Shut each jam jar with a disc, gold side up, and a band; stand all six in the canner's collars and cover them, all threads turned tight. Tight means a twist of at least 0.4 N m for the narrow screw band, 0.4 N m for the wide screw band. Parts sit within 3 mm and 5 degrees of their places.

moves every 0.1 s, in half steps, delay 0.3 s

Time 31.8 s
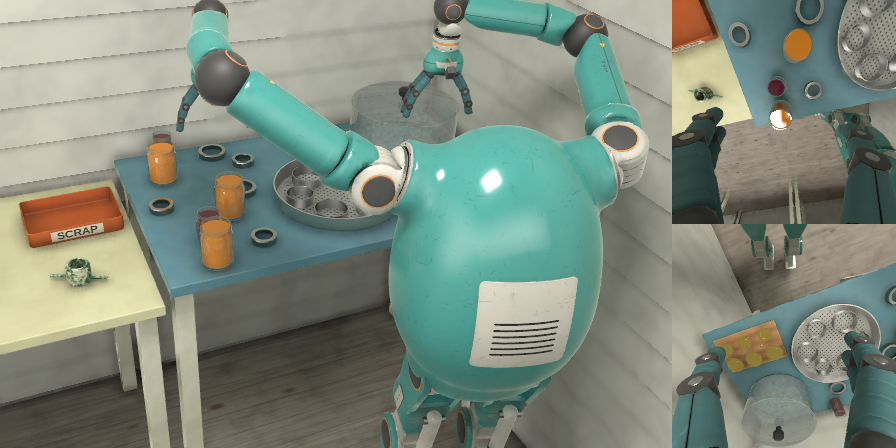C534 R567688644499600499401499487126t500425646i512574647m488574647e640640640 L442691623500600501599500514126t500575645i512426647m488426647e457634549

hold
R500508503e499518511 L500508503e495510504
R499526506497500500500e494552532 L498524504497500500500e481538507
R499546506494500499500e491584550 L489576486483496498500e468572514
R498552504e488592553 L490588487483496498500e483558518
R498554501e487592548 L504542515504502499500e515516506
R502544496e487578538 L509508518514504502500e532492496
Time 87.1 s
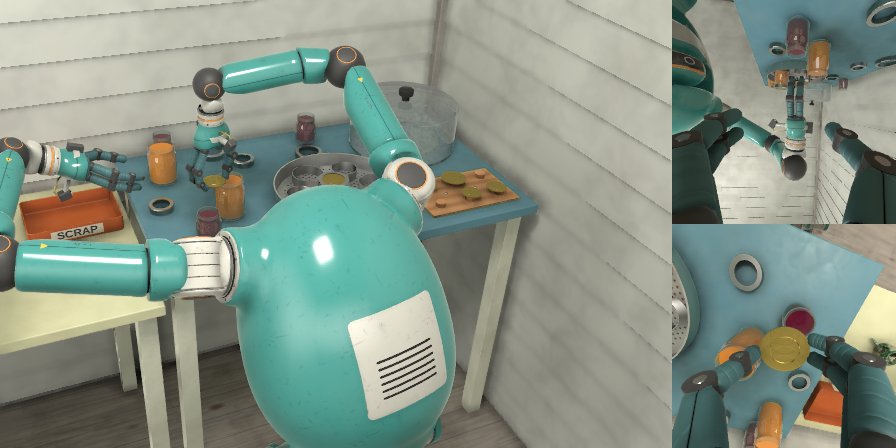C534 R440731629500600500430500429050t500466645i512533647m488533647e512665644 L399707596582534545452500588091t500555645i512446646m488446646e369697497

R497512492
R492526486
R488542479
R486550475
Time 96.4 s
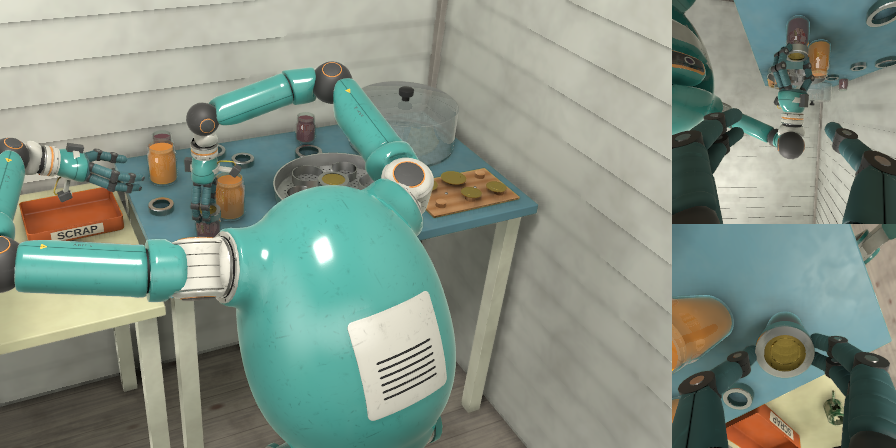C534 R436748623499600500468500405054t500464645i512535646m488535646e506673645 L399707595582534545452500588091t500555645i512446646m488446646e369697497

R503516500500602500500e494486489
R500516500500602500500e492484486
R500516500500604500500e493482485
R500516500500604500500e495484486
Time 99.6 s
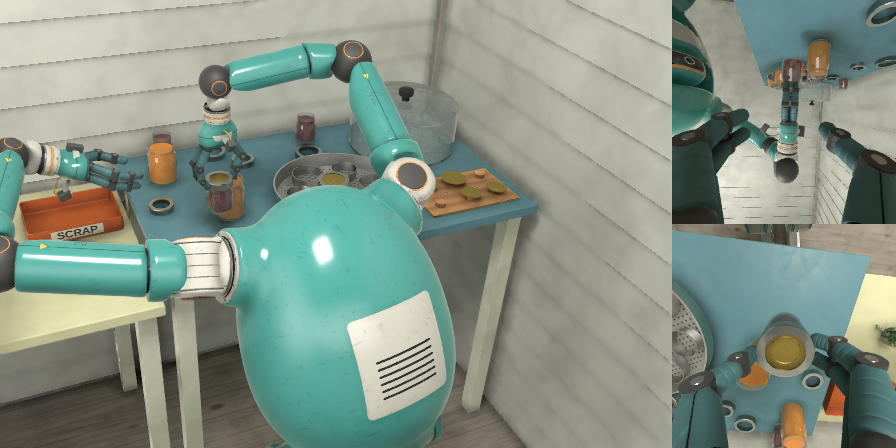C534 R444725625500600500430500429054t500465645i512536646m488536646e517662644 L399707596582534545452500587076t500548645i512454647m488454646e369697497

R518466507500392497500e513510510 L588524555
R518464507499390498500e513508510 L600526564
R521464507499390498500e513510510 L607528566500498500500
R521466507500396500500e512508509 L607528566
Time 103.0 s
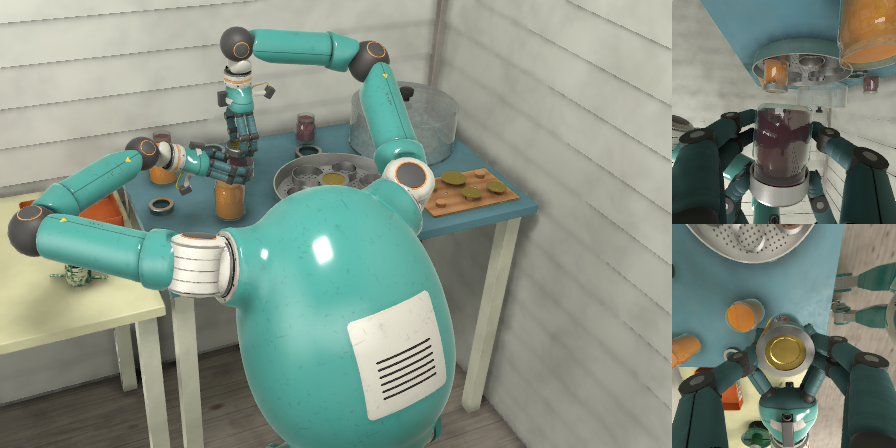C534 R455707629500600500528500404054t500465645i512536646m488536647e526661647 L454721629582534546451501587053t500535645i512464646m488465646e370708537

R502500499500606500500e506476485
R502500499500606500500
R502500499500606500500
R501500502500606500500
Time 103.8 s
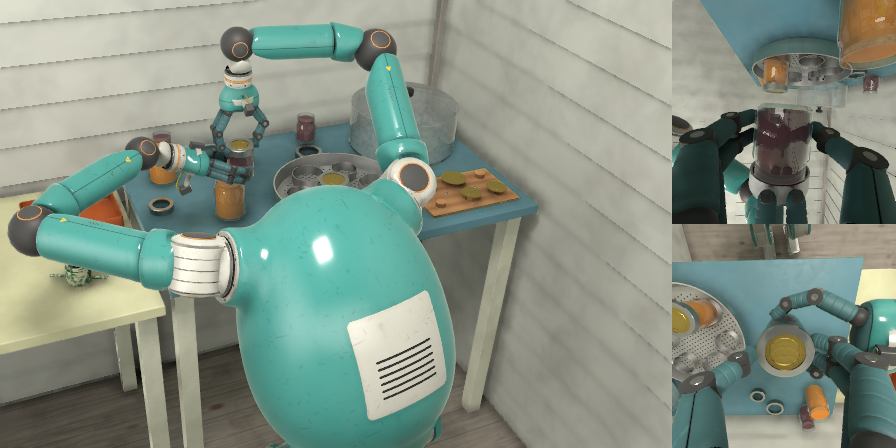C534 R455708629500600500403500476054t500465645i512536646m488536646e529653642 L454721629582534546451501587053t500535645i512465646m488465646e370708537

R502500499500606500500
R502500499500604500500e500502500
R502498499498588501500
R500500500498570501500
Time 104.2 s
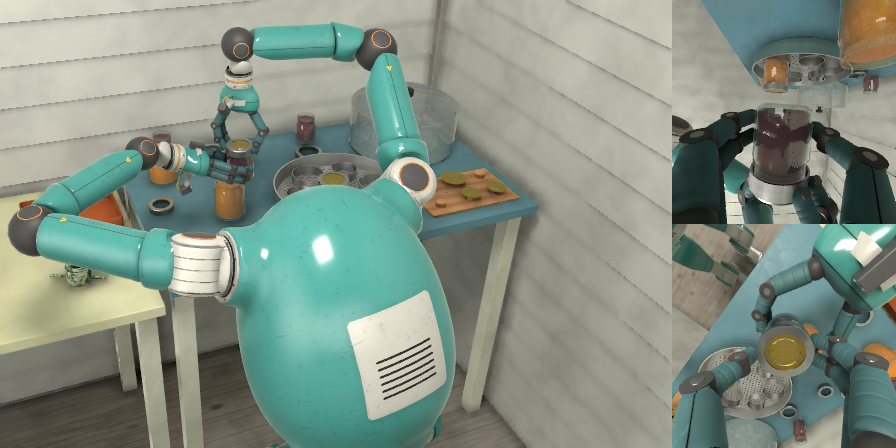C534 R456708629500600500415500553054t500465645i512536646m488535646e529653642 L454721629582534545451501587053t500535645i512464646m488465646e370708537

R499500498499552498500e497500500
R499500498499540498500e495508506
R500500500500534500500
R502500499500532500500
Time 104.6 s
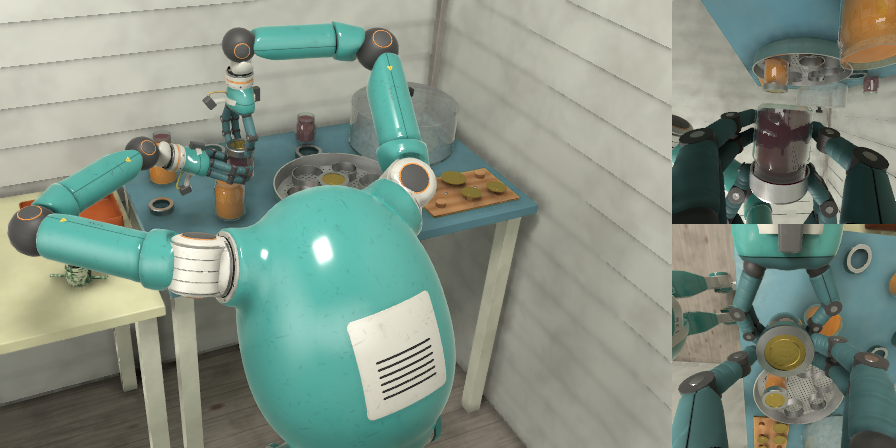C534 R456708628500600500455500590054t500465645i512535646m488535646e529653642 L454721629582534545451501587053t500535645i512464646m488465646e370708537

R502500499499532498500
R499500498497532500500
R499500498498532501500e500504503
R500500500500532500500e498510507
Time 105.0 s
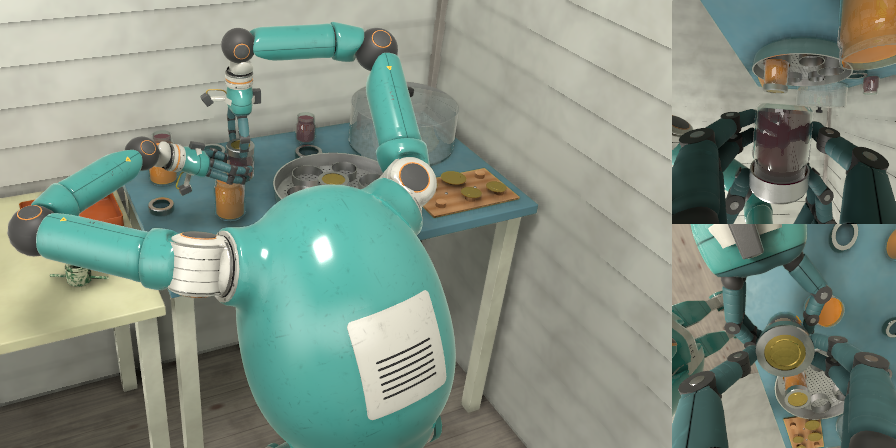C534 R456708628500600500480500598054t500465645i512535646m488535646e529653642 L454721629582534545451501587053t500535645i512464646m488465646e370708537

R500500500499532498500
R500500500497532500500
R500498500498532501500
R500498500500496500500 L500500500500500500500
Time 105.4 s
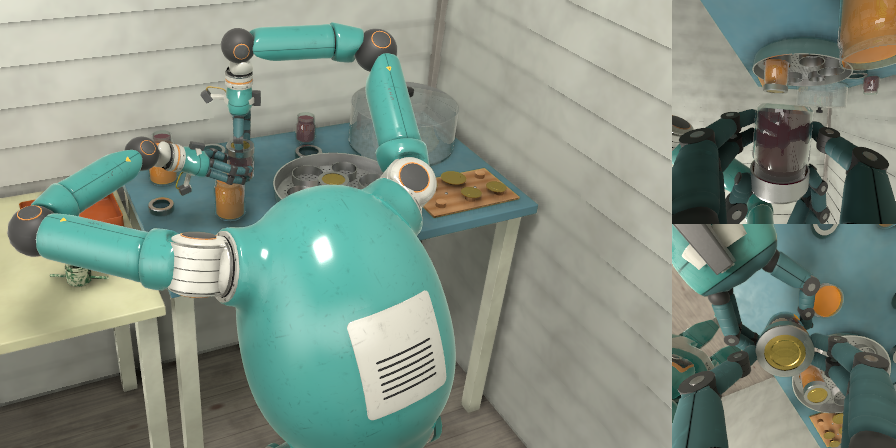C534 R455708628500600500503500600054t500464645i512535646m488535646e528654643 L454721629582534545452501588053t500535645i512464646m488465646e370708537

hold
hold
hold
hold
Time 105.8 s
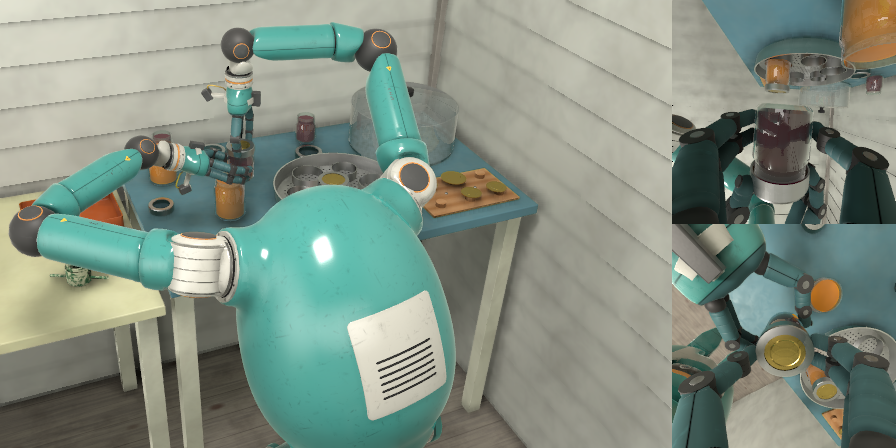C534 R455708628500600500507500600054t500464645i512535646m488535646e528654643 L454721629583534544453501588053t500535645i512465646m488465646e370708538

R500500500500514500500
R500500500500524500500
R500498500500518500500
hold
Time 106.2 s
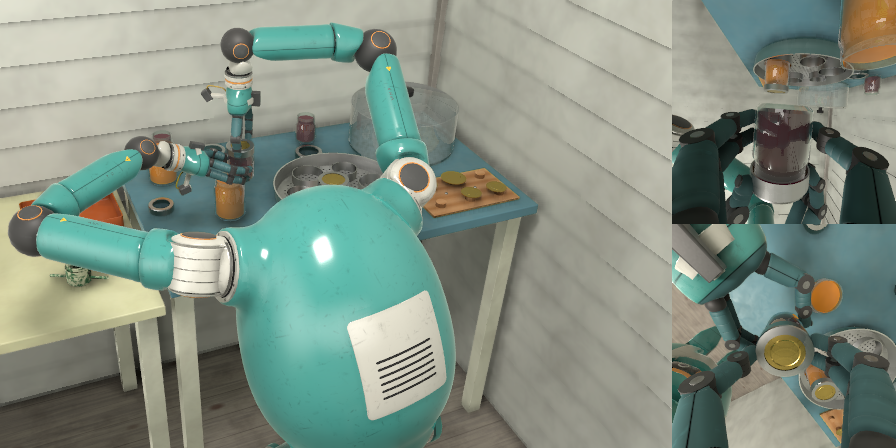C534 R455708628500600500511500599054t500464645i512535646m488535646e528654643 L454721629583535545452501588053t500535645i512465646m488465646e370708538

R500500500498506501500
hold
R500498500499506498500
hold
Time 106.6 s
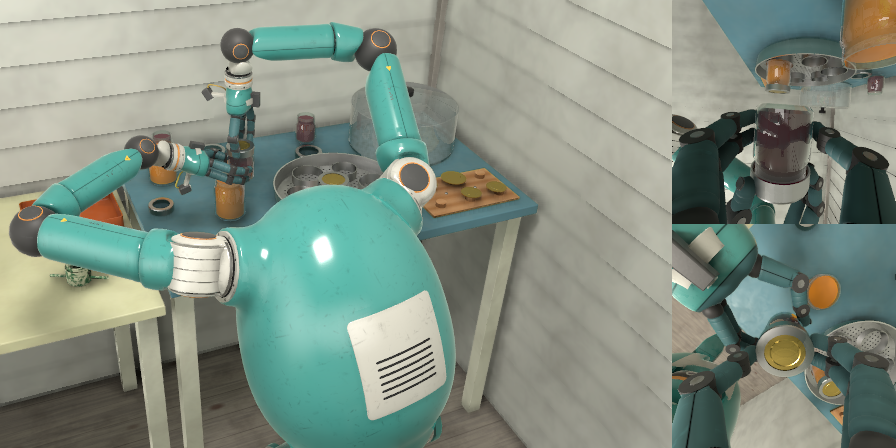C534 R455708628500600500518500598054t500464645i512535646m488535646e529654642 L454721629583535543454501589053t500535645i512465646m488465646e370709538

R500500500500506500500
hold
R500498500
Lt500472492i500523495m500523495
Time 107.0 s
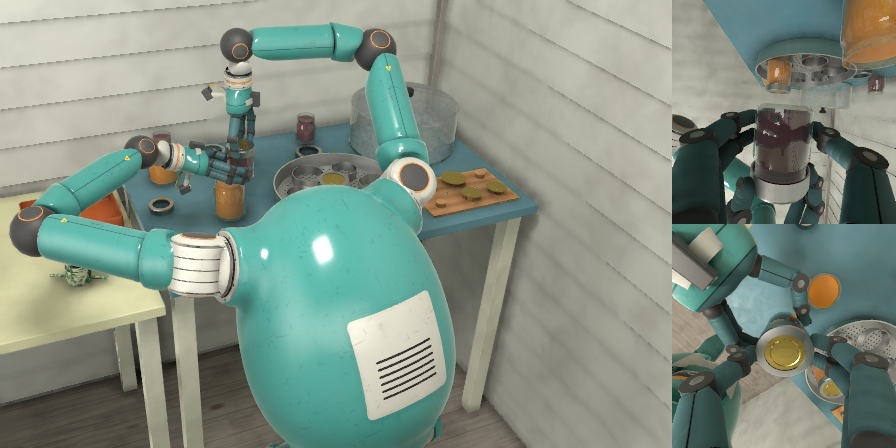C534 R455708628500600500518500598054t500464645i512535646m488535646e528654642 L454721629584534543454501589053t500535645i512465646m488465646e370709538

R500498500500508500500 Lt500490498i500508499m500508499
L497500500t500501500i500499500m500499500
Lt500501499i500498500m500498500
L493498498t500502499i500497500m500497500
L484496489t500503499i500496500m500496500
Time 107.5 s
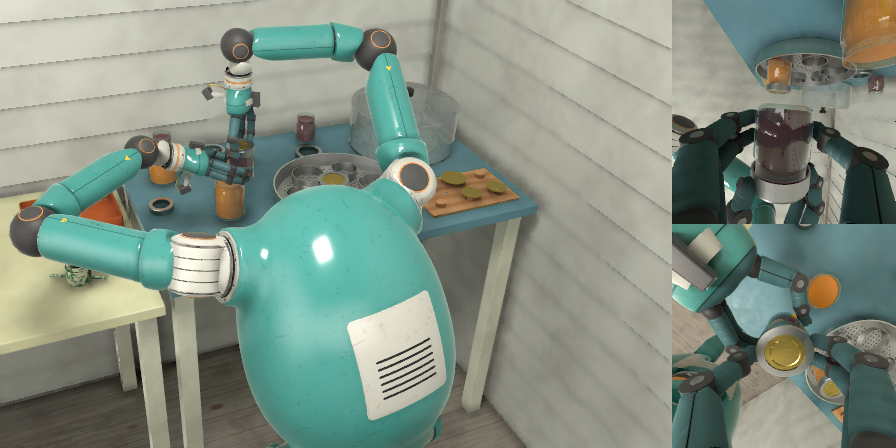C534 R455708628500600500520500598054t500464645i512535646m488535646e528654642 L454721629584534543454501589055t500537645i512465646m488465646e370709538

L471492482t500510500i500489500m500490500
R500500500500500500500 L454488470i500492501
R501500502500496500500 L437484461t500506501m500495501
R509502511500492500500 L418480450m500499500
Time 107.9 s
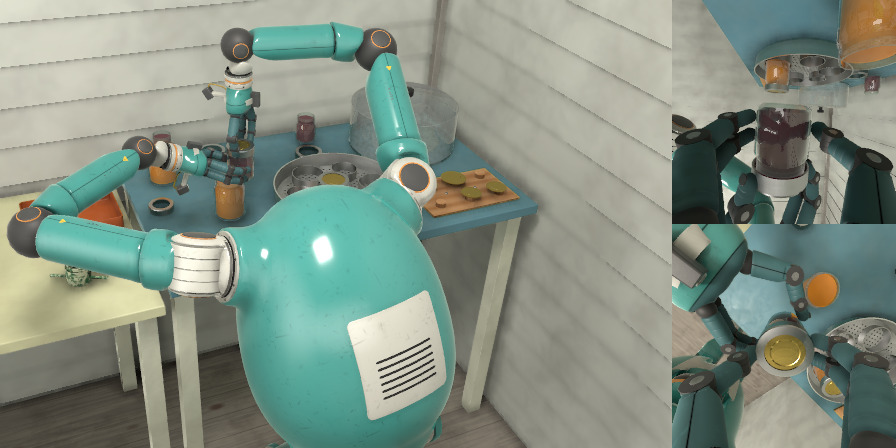C534 R455708628500600500521500598054t500464645i512535646m488535646e529653642 L451721628583534545452501588062t500540645i512461646m488460646e369708534

R519504521500488500500 L405476442
R533506536500482500500e537510515 L401474437
R544508550500478500500e547514519 L401474437500500500500
R555512564500476500500e560522522 L401474440
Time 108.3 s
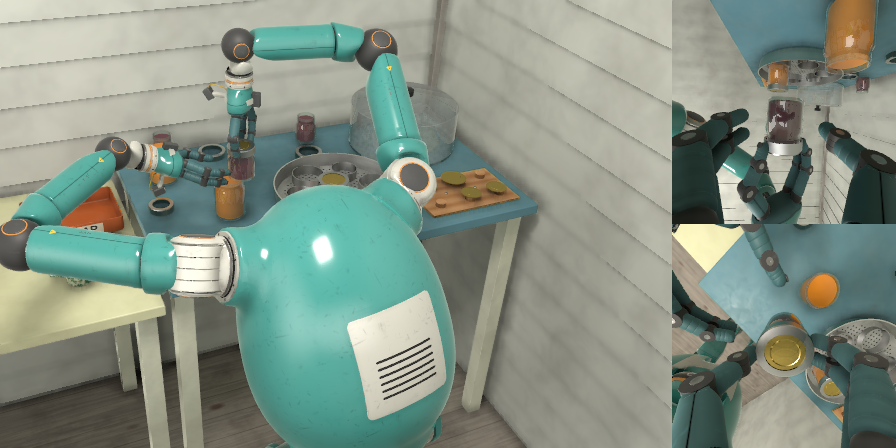C534 R457708630500600500517500598054t500464645i512535646m488535646e531655644 L435717618582534545452501588077t500548645i512453647m488453647e366706518

R565516574499476498500e567528521 L403474443
R568516579499476498500e570530519 L415478449
R565514574500478500500e564528514 L433482459
R556512563502478499500e553524510 L451488470
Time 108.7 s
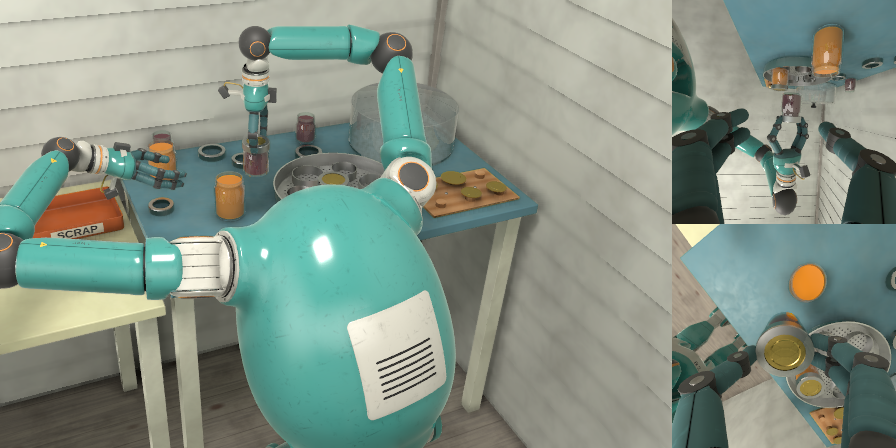C534 R467711642500600500500500600054t500464645i512535646m488535646e544659648 L413711605582535546451500587077t500548646i512453647m488454646e367701502

R544510550502478499500e539518505 L467492480
R531504537500482500500 L483496491
R521504524500488500500
R510502513
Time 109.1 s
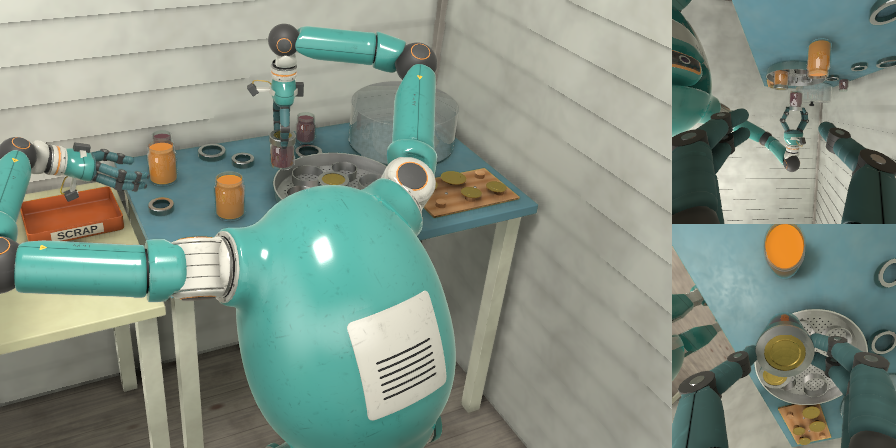C534 R481714657500600500483500599054t500464645i512535646m488535646e556665650 L400707596582535545451500587077t500548646i512453647m488454646e369697497

hold
R500498500
hold
R500500500 L500500500
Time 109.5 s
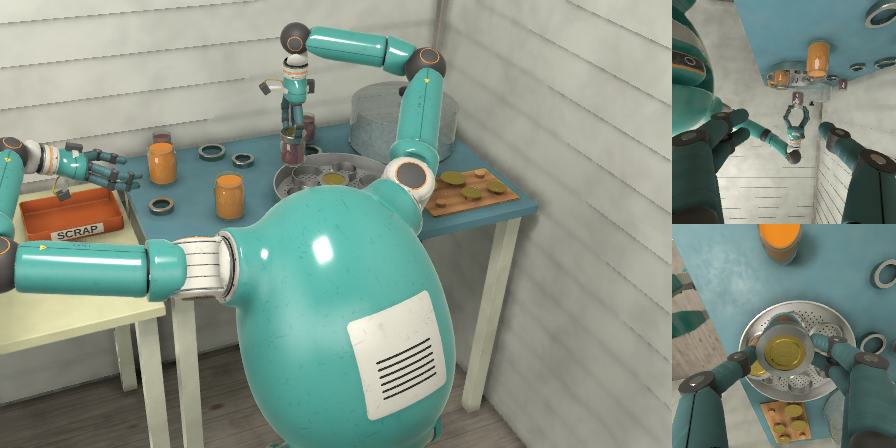C534 R485715661500600500476500597054t500464645i512535646m488535646e558666651 L398707595582535545452501587077t500548646i512453647m488454646e369697497

R504514505
R507532509
R512552516
R515568519
R519582521e519526508
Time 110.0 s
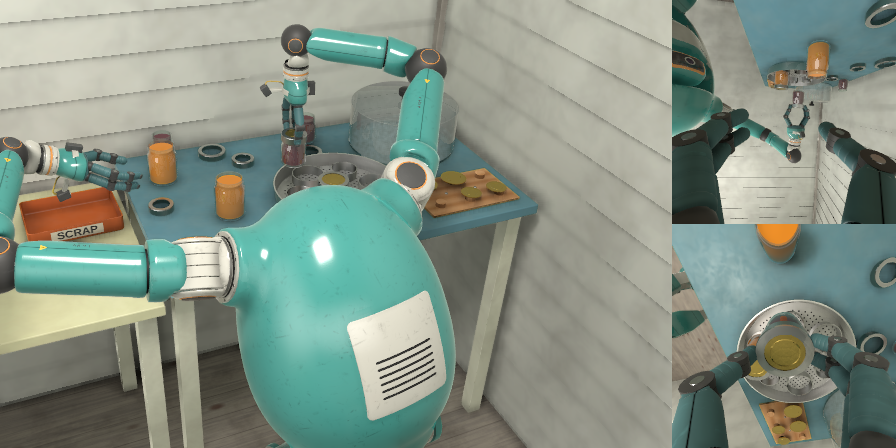C534 R486719663500600500476500597054t500464645i512535646m488535646e559668651 L398707595582535545452501587077t500548646i512453647m488454646e369697497

R517588519e516526508
R510578513e506524508
R504560505
R500538500
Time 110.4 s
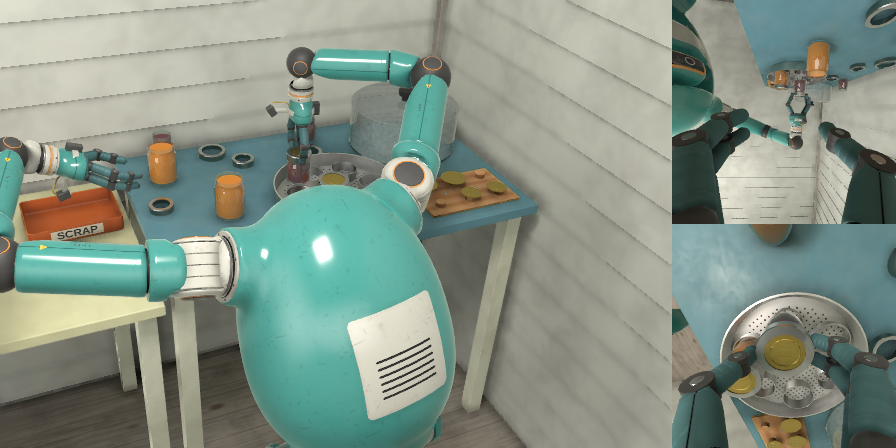C534 R489736667500600500476500597054t500464645i512535646m488535646e563674653 L398707596582535545451501587077t500548646i512453647m488454646e369697497

R500526500
R500518500
R500510500
R500504500
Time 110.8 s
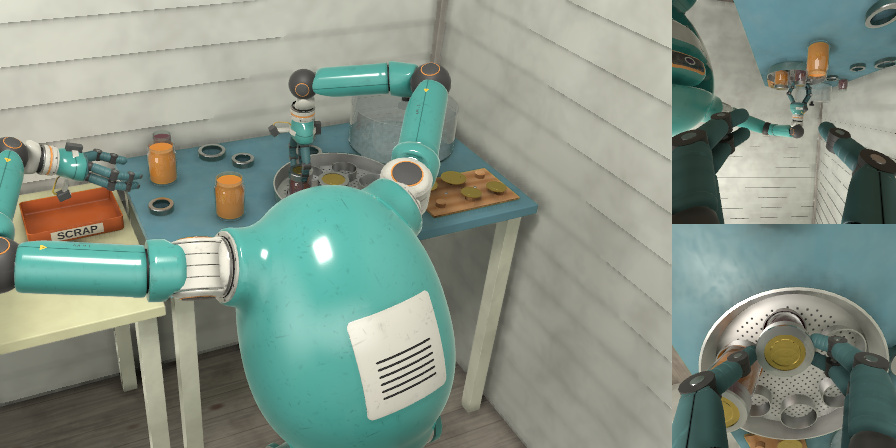C534 R490746667500600500476500597054t500464645i512535646m488535646e563677654 L398707595582535545452501587077t500548646i512453647m488454646e369698497

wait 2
Rt500519496i500485497m500485497
R500500500t500501500i500499500m500499500
R500498500t500499500i500501500m500501500
R500496500t500498500i500502500m500502500
R500480500t500497500i500503500m500503500
R503460500500496500500t500492500i500508500m500508500
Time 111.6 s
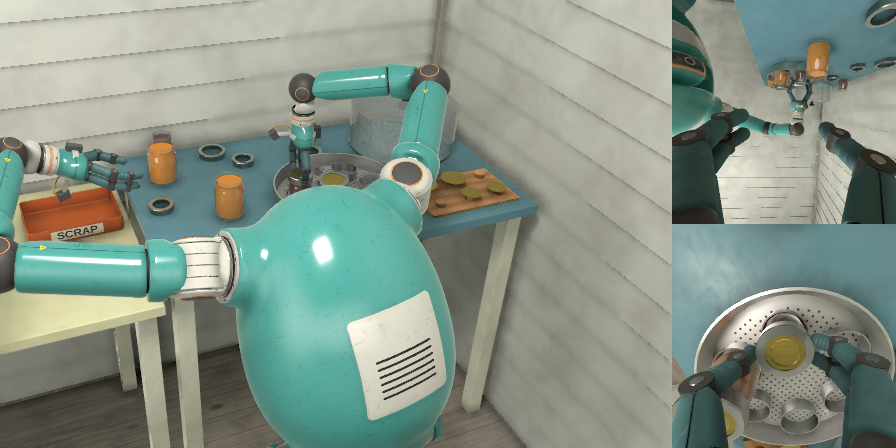C534 R490748667500600500476500597057t500462645i512537646m488537646e563678655 L398707595582535545452501587077t500548646i512453647m488454646e369698497

R510438503500478500500t500492500i500507500
R523430513500456500500t500495500i500504500m500505500
R556454533499434498500e543494484
R588488548499416498500e570508479
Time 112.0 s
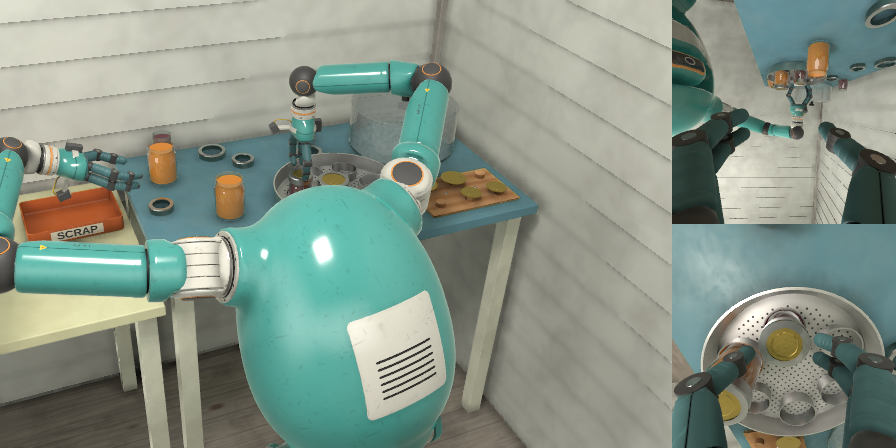C534 R491739668500600500469500595070t500456645i512543646m488543647e564676653 L398707595582535545452501587077t500548646i512453647m488454646e369698497

R604510556500406500500
R602522557500404500500
R588536548502404499500
R568544539502404499500
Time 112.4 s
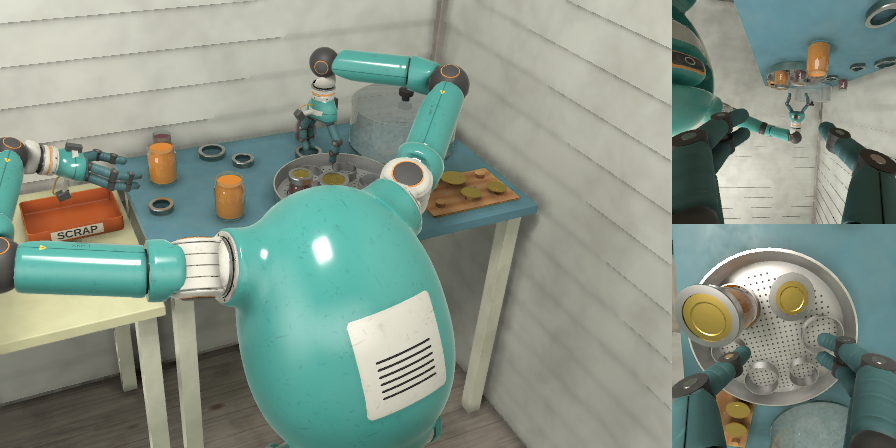C534 R508734677500600500421500562073t500454645i512544646m488545646e577677649 L398707595582534545452501587077t500548646i512453647m488454646e369697497

R541542524502420499500
R519538511500442500500
R505524504500468500500
hold
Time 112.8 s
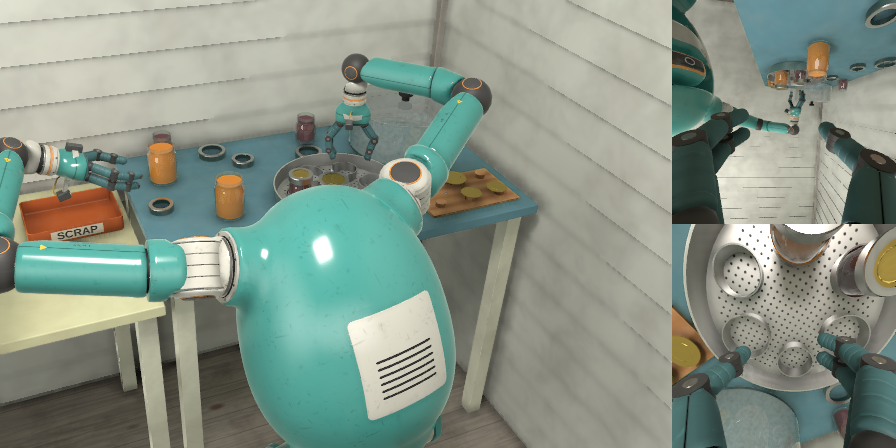C534 R523743685500600500400500499073t500454645i512544646m488545646e586682646 L398707595582535545451501587077t500548646i512453647m488454646e369697497

hold
hold
B500497493
B500491479
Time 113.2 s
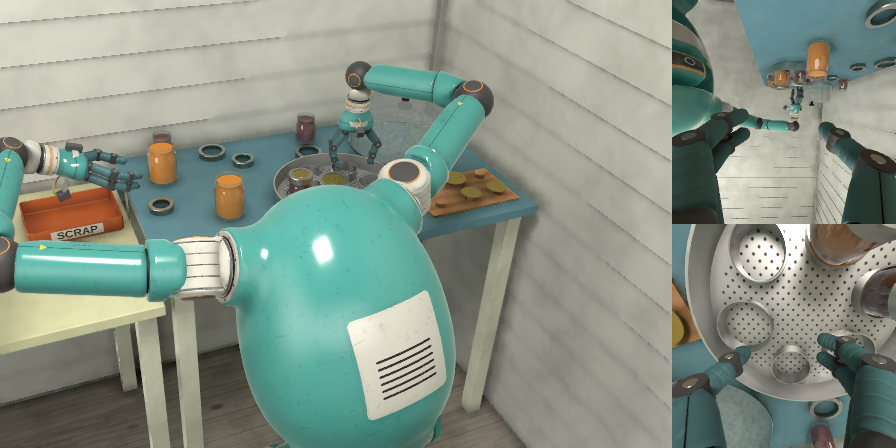C534 R524746686500600500401500485073t500454645i512544646m488545646e587683646 L398707595582535545452501587077t500548646i512453647m488454646e369697497

R503502500 B500485462
B499479448
B498475438
B498474434
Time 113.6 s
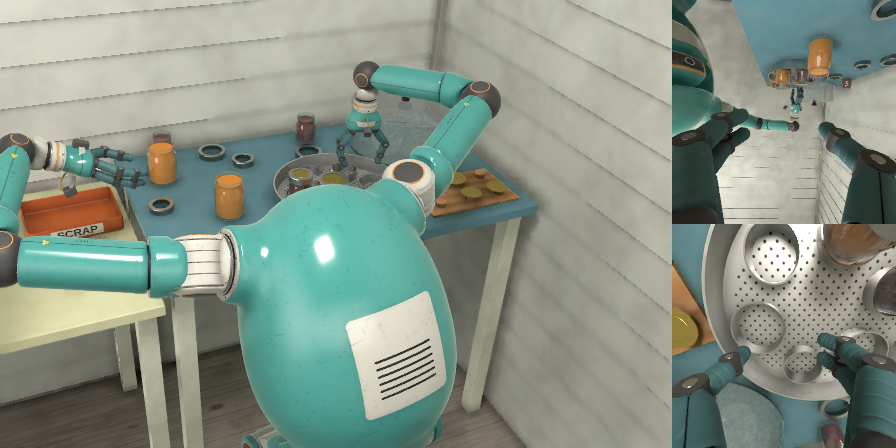C534 R536746686500600500400500491073t500454645i512544646m488545646e597683643 L405707604585534540457501590077t500548646i512453647m488454646e370697508

B499475436
B499477443
B499481454
B499487468
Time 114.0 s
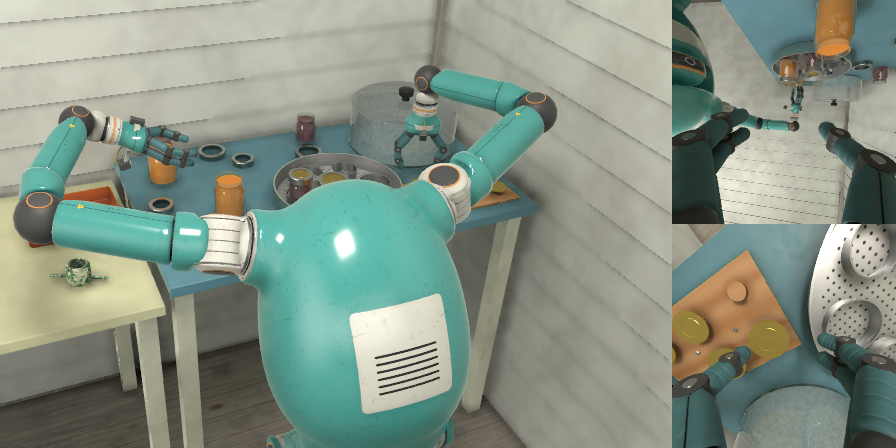C534 R577746683500600500401500511073t500454645i512544646m488545646e627683628 L432707628591535523476501597077t500548646i512453647m488454646e378697541

B500495485
hold
hold
hold
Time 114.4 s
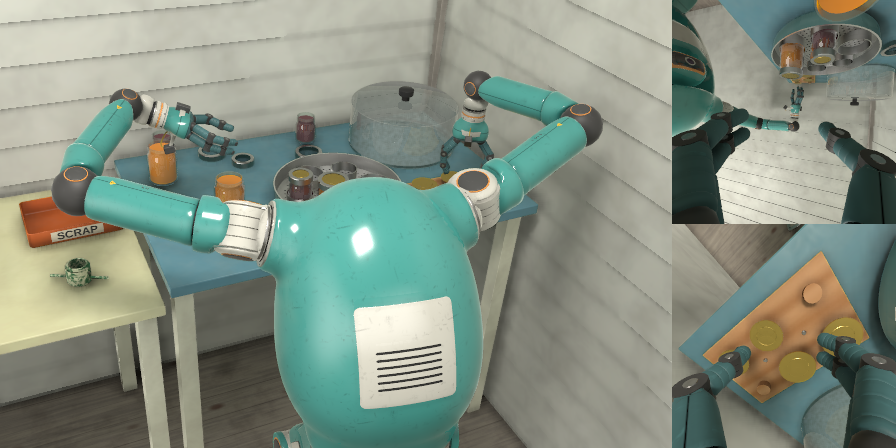C534 R598746678499600500402499521073t500454645i512544646m488545646e642683619 L448707639593535513486501599077t500548646i512453647m488454646e385697557

hold
hold
hold
hold
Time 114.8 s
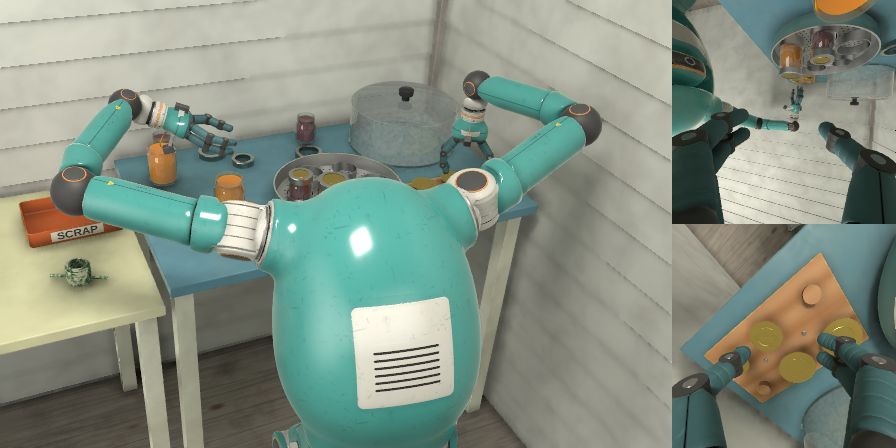C534 R596746679500600500402500521073t500454645i512544646m488545646e641683619 L447707638593535514485501599077t500548646i512453647m488454646e385697557

hold
R510512500t500503500i500497500m500497500
R520524503t500504500
R530536502t500514499i500490500m500490500
R534546501t500503500i500497500m500498500
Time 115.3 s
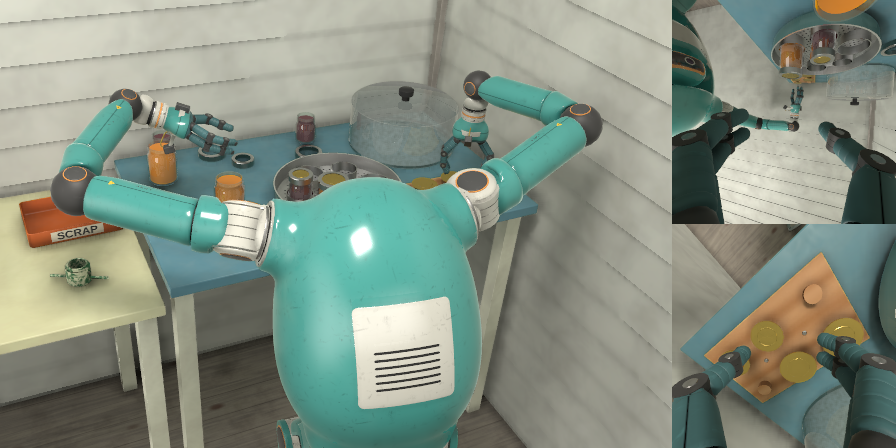C534 R597746679500600500402500521073t500454645i512544646m488545646e642683619 L447707638593535514485501599077t500548646i512453647m488454646e385697557

R527546502t500499500i500500501m500499500
R514542502i500502500m500502500
R506532501
R500522500i500501500
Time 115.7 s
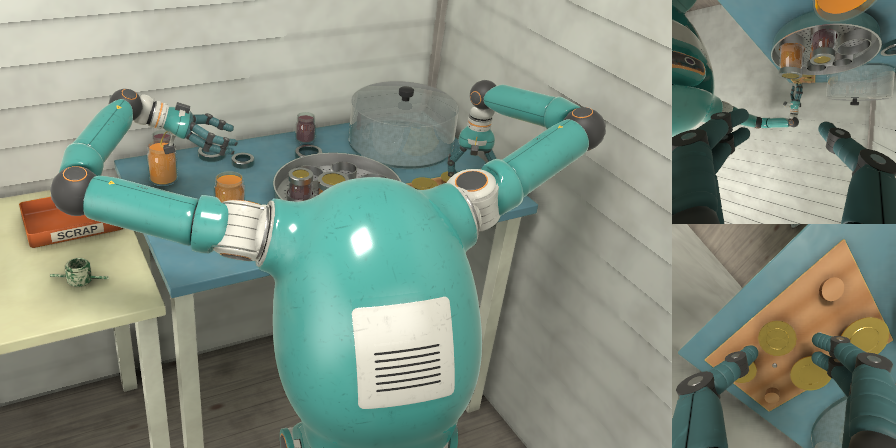C534 R603755679500600500402500521059t500462645i512538646m488539647e643685617 L447707638593535514485501599077t500548646i512453647m488454646e385697557

R500516500
R500510500
hold
R500502500
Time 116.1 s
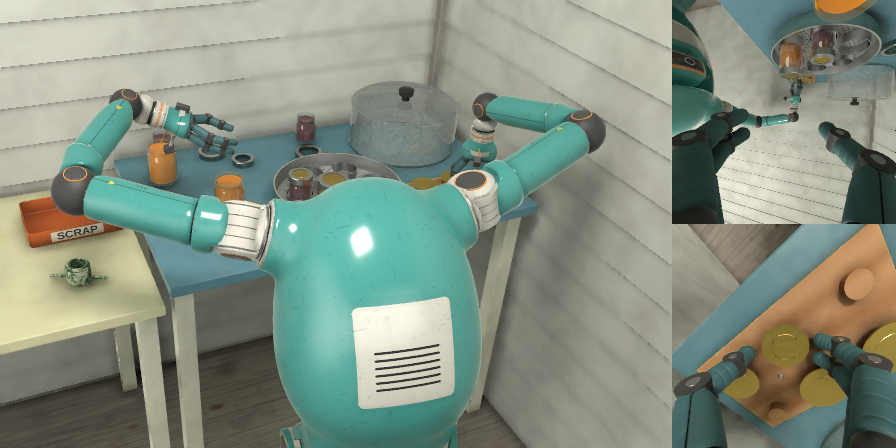C534 R604761679500600500402500521064t500459645i512540647m488540647e643686618 L447707638593535514485501599077t500548646i512453647m488454646e385697557

hold
R500500500
Rt500504500i500496500m500496500
Rt500505500i500495500m500495500
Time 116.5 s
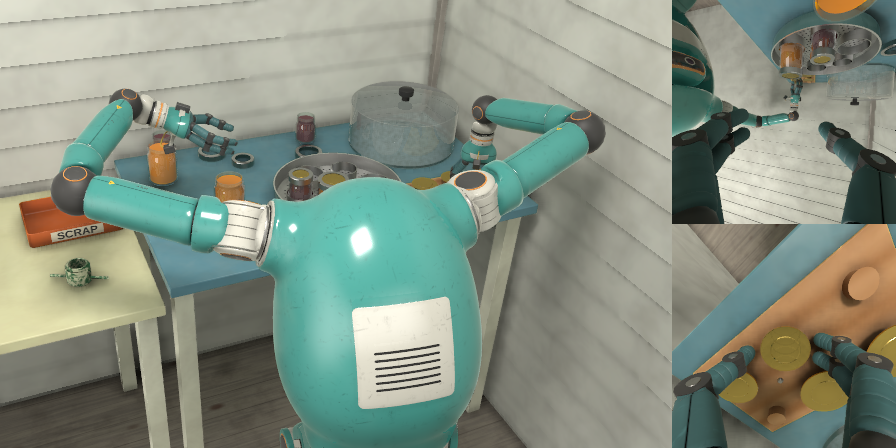C534 R604762679500600500402500521064t500459645i512540647m488540647e643686618 L447707638593535514485501599077t500548646i512453647m488454646e385697557

Ri500495500m500495500
Rt500505500i500495500m500495500
Rt500501500i500499500m500499500
Rt500502500i500499500m500499500
Ri500499500m500499500
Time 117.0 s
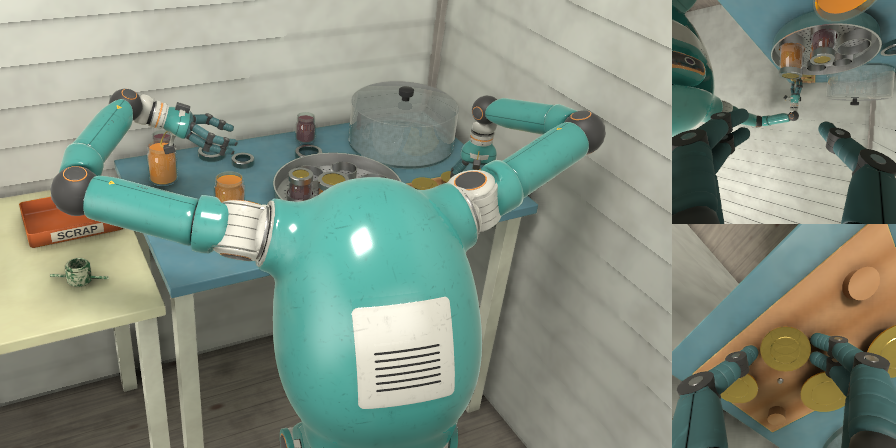C534 R604762679500600500402500521054t500464645i512535647m488535647e643686618 L447707638593535514485501599077t500548646i512453647m488454646e385697557

Ri500498500
hold
Rt500502500m500499500
hold
Rm500499500
Ri500498500
Rm500498500
hold
R500498500
R500486500m500499500
R501470502500504500500
R508452504500514500500
R516436511500522500500
